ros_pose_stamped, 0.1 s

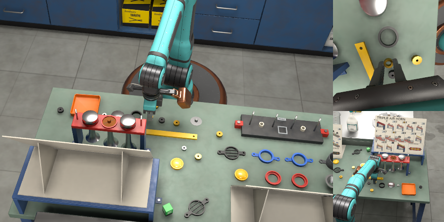R 519 -137 37, 0 0 -100, -100 9 0, 23. Camera 1609 -146 1374, -64 4 -77, 0 100 5
pose: {position: {x: 0.5195, y: -0.1370, z: 0.0374}, orientation: {x: -0.674, y: 0.738, z: -0.001, w: 0.000}}
gripper: {position: 0.0227}

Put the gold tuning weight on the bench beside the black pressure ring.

pose: {position: {x: 0.5187, y: -0.1359, z: 0.0178}, orientation: {x: -0.674, y: 0.738, z: -0.001, w: 0.002}}
gripper: {position: 0.0157}
